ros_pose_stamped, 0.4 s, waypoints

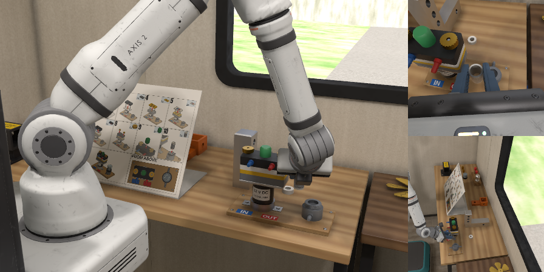R 479 -322 132, 75 24 -62, 30 -95 0, 23. Base. Camera -508 -542 566, 85 40 -33, 43 -90 1
pose: {position: {x: 0.4790, y: -0.3215, z: 0.1318}, orientation: {x: -0.889, y: -0.139, z: -0.432, w: 0.067}}
gripper: {position: 0.0228}
base: {forward: 0.0000, left: 0.0000, turn_left: 0.000}

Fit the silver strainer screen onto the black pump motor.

pose: {position: {x: 0.4739, y: -0.3181, z: 0.0978}, orientation: {x: -0.893, y: -0.136, z: -0.424, w: 0.067}}
gripper: {position: 0.0203}
base: {forward: -0.0002, left: 0.0000, turn_left: 0.000}
